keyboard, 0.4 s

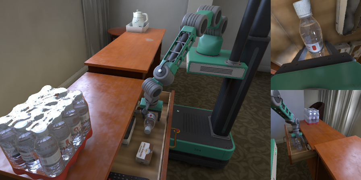R 107 638 749, 8 94 33, -97 0 24, 74. Camera 1228, 1 52 85, 100 -3 0

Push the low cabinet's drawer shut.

> r8
